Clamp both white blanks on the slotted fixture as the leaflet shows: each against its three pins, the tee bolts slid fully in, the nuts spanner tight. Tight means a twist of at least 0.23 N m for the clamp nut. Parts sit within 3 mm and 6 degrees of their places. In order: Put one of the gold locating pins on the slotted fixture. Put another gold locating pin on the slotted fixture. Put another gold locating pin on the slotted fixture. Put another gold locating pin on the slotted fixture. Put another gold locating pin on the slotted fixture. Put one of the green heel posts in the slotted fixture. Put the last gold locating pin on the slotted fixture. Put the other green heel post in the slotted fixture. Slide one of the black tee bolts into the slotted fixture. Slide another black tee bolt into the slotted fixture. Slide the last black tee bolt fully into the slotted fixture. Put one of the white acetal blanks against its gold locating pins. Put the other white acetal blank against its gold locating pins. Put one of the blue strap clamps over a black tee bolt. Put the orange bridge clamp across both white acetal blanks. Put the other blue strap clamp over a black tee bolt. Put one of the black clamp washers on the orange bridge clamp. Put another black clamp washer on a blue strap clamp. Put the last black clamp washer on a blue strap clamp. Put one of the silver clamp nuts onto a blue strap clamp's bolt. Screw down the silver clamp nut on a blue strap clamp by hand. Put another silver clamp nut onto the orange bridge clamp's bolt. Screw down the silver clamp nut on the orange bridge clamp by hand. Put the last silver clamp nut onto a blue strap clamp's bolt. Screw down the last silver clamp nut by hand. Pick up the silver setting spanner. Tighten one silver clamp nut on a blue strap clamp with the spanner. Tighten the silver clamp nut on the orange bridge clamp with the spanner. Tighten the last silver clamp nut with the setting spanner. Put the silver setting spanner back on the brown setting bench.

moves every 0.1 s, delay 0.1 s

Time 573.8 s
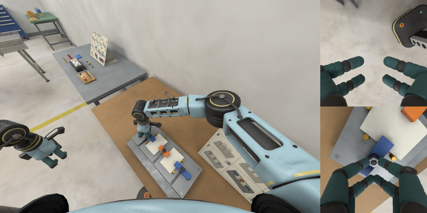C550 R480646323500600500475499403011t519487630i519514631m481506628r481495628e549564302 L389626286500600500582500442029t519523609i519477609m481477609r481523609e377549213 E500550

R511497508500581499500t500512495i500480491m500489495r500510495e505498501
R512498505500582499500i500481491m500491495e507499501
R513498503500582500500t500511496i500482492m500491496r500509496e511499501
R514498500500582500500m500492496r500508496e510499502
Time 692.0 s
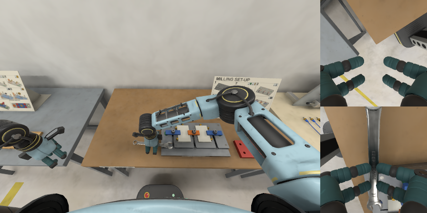C550 R491648305508600499510500599006t518489608i519512608m481512608r481488609e558560304 L389626286500600500582500442029t519523609i519477609m481477609r481523609e377549214 E500550

R480538489500492500500e470525490
R490534494e481522491
R496527497e489517493
R500519498e494511496
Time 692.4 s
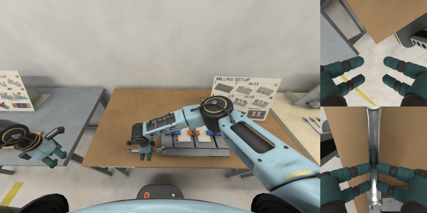C550 R484660301509600499503501600006t518489608i519512608m481512608r481488609e547568301 L389626287500600500582500442029t519523609i519477609m481477609r481523609e377549214 E500550

R501513499
R501507499
hold
hold
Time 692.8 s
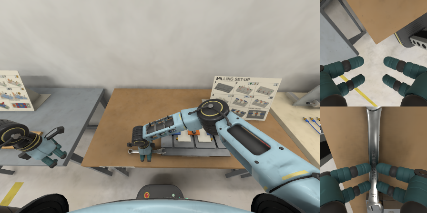C550 R483663301508600500502500600006t518489609i519512608m481512608r481488609e546571300 L389625287500600500582500442029t519523609i519477609m481477609r481523609e377549214 E500550

hold
R502501499t500503498i500495496m500496497r500505497
Rt500501499i500498499m500498499r500502499
Rt500499500i500501500m500501500r500499500
Rt500496500i500503500m500503500r500496500
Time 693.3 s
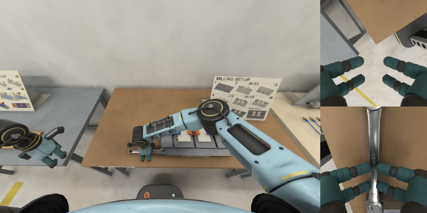C550 R483664301508600500502500600006t518489608i519512608m481512608r481488609e546571300 L389625287500600500582500442029t519523609i519477609m481477609r481523609e377549214 E500550

R501500499t500494500i500506500m500506500r500494500
Rt500491500i500510500m500508500r500489500
Ri500507500r500493500
Rm500504500
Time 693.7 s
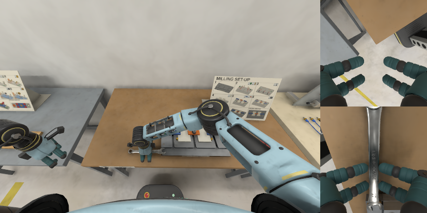C550 R483664301508600500502500600018t518483608i519517608m481517608r481483609e546571300 L389625287500600500582500442029t519523609i519477609m481477609r481523609e377549214 E500550

Rt500498501m500502501
R505501499i500501501
R509503499
R512505500m500501500
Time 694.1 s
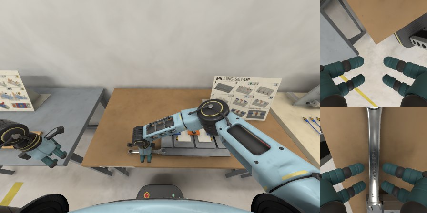C550 R484664301508600500502500600027t518478609i519521609m481521609r481478609e546571300 L389625287500600500582500442029t519523609i519477609m481477609r481523609e377549214 E500550

R513505500
hold
R506502499
hold
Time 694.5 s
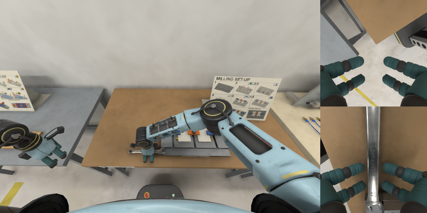C550 R487665301508600500502500600027t518478609i519522609m481522609r481478609e548571300 L389625287500600500582500442029t519523609i519477609m481477609r481523609e377549214 E500550

hold
hold
hold
R501499499
hold
hold
R501499500
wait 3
R500499498
R499499498
hold
